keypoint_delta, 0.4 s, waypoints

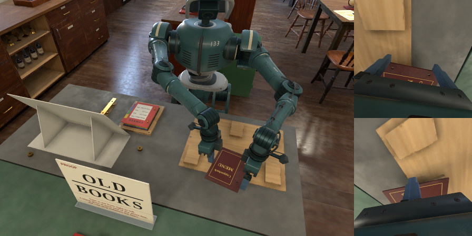R 140 764 600, 13 99 -7, 49 0 87, 0. L 273 763 527, -5 100 3, -48 0 -87, 110. Base. Camera 820, 0 67 74, 100 -1 0

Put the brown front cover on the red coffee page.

R492499508503500499503500499 L486499511498498500498500500
